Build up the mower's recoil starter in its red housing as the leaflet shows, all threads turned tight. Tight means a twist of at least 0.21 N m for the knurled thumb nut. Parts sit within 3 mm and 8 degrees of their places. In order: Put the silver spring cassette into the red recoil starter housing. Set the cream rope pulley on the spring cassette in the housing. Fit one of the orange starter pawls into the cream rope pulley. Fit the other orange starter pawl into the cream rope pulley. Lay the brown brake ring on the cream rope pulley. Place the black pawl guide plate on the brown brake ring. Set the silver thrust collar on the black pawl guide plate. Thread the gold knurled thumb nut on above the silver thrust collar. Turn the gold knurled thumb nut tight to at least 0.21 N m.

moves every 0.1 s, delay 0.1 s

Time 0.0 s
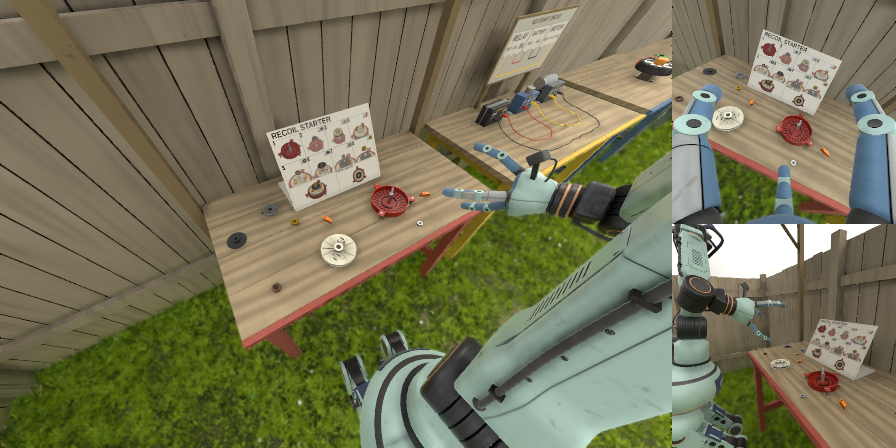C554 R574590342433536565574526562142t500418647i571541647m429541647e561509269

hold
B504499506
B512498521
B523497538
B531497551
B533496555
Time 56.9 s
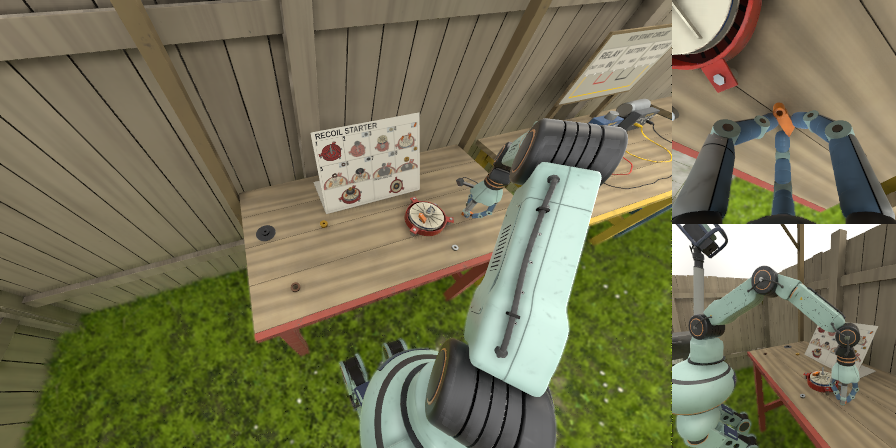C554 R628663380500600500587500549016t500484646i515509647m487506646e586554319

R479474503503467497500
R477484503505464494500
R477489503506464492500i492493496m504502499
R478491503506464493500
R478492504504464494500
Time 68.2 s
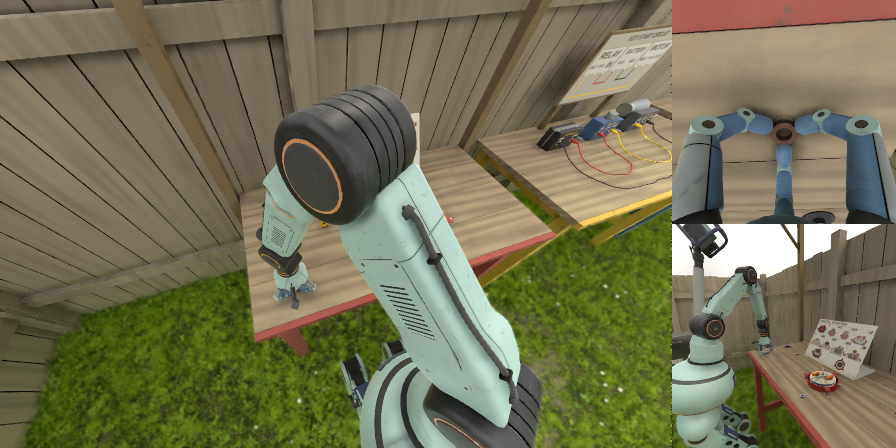C554 R471674312500600500403500525028t500478632i519511632m481511632e503534292

Rt500500501i501500501m499500501
Rt500500499i498499499m502499499
Rt500501498i496498497m504498497
R500496499i496498498m504498498
R500485500t500503500m504498499
R505472503
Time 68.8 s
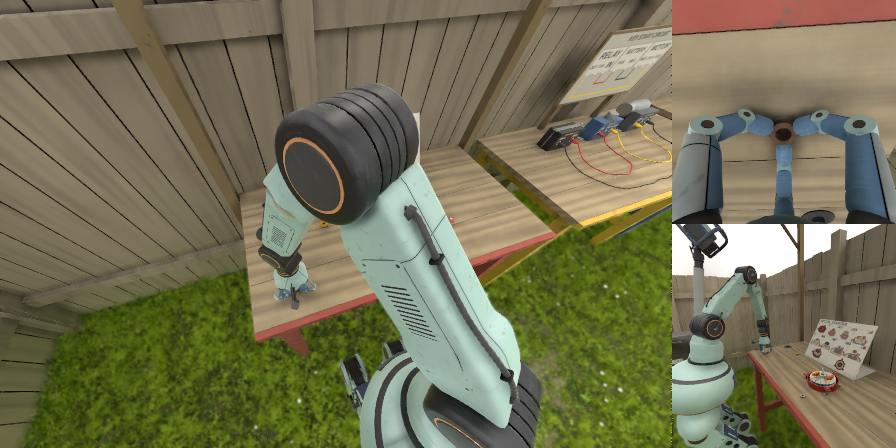C554 R471673312500600500403500525025t500478631i517510631m482510631e504533292

R514461508t500502500
R527463515502499502500m504498498
R542474523505499506500
R551486528510499509500
R553491529515500510500t500501499i497499499m502499499
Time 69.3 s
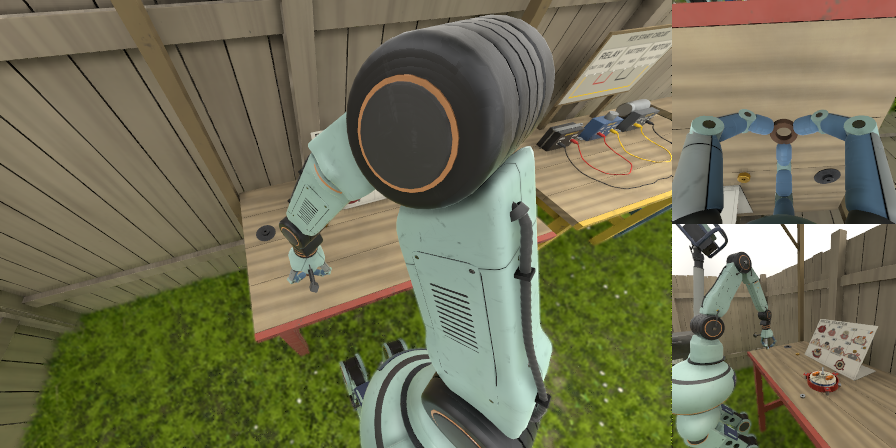C554 R484657320493600505403492524025t500479632i518510632m482510632e519521286

R553493529515500507500m503498498
R553494530510500500500t500502499i497498499
R554494532506500496500i496498498m504498498
R555494532505500494500
R556494532505500494500
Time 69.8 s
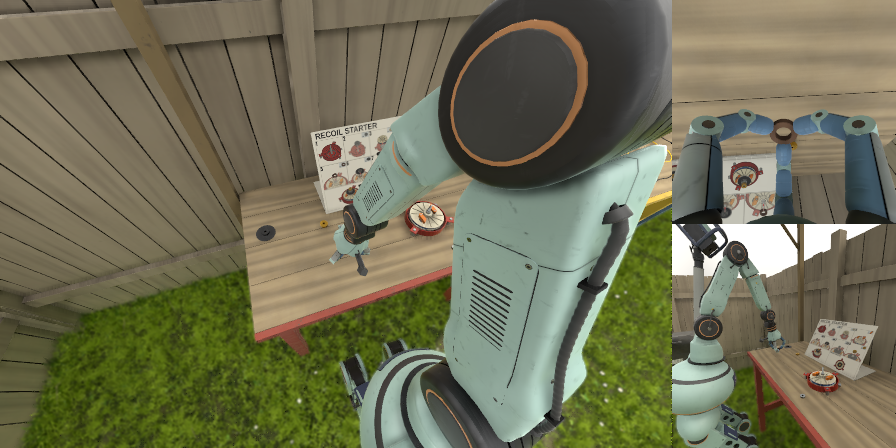C554 R512653336488596524404483520025t500479632i518510632m482510632e534516284

R555495531505500494500
R555495532505500494500
R555495531505500493500
R556494531504500493500
R554494531501500494500
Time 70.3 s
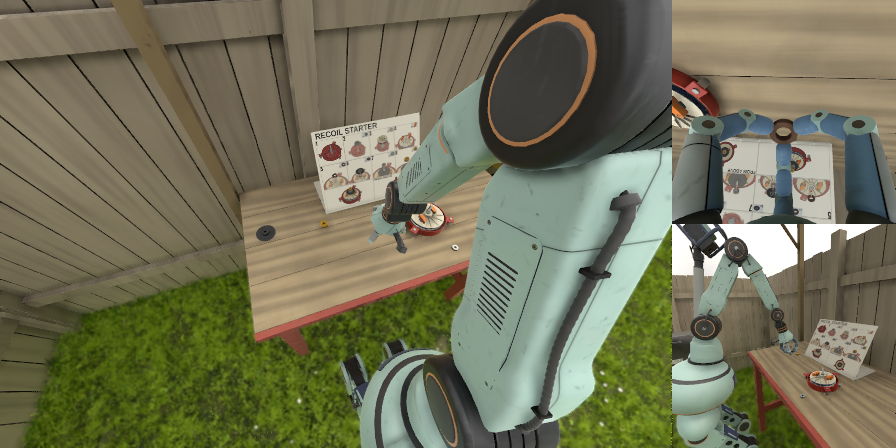C554 R540650352498595532402492519025t500479632i518510632m482510632e543516287

R555495532495500495500
R554496532487500497500
R554495533482500499500
R553494532481499501500
R549495529485499502500
